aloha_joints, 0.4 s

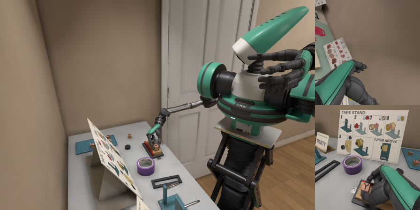R joints -48 16 42 118 81 -50 -10, 248 -409 57, 23 52 -82, 93 -38 2, 9, tips 17 29 124, 16 63 125, 7 45 63, -10 43 56, -22 42 51. L joints 74 62 -25 136 -119 74 -39, 426 130 635, 54 -84 -9, -82 -55 18, 96, tips 15 12 123, 21 -106 124, 4 -106 125, -13 -107 122, -28 -104 102. Torso joints 355. Base. Camera 929 277 718, -66 -65 -38, -70 72 -1
[1.292, 1.089, -0.443, 2.366, -2.077, 1.298, -0.689, 1.00, 0.015, 0.012, 0.123, 0.021, -0.106, 0.124, 0.004, -0.106, 0.125, -0.013, -0.107, 0.122, -0.028, -0.104, 0.102, -0.842, 0.275, 0.739, 2.057, 1.418, -0.873, -0.177, 0.10, 0.017, 0.029, 0.124, 0.016, 0.063, 0.125, 0.007, 0.045, 0.063, -0.010, 0.043, 0.056, -0.022, 0.042, 0.051, 0.355, 0.000, 0.000, 0.000]

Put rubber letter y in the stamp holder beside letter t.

[1.292, 1.089, -0.444, 2.366, -2.077, 1.298, -0.689, 1.00, 0.015, 0.012, 0.123, 0.021, -0.106, 0.124, 0.004, -0.106, 0.125, -0.013, -0.107, 0.122, -0.028, -0.104, 0.102, -0.829, 0.272, 0.721, 2.028, 1.417, -0.862, -0.203, 0.00, 0.019, 0.045, 0.119, 0.018, 0.047, 0.120, 0.007, 0.045, 0.063, -0.011, 0.042, 0.056, -0.022, 0.042, 0.051, 0.355, 0.000, 0.000, 0.000]
